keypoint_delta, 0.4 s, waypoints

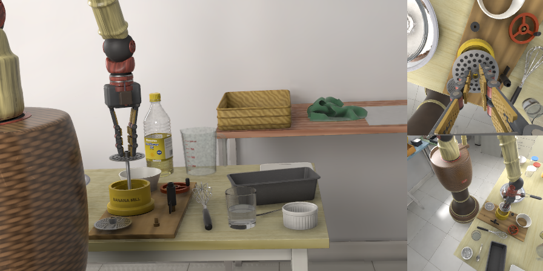R -235 408 1805, -1 100 -1, 95 1 32, 16. Base. Camera 595, -1 21 98, 100 6 0

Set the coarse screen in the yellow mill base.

R500560500505501502493500498 B500500500
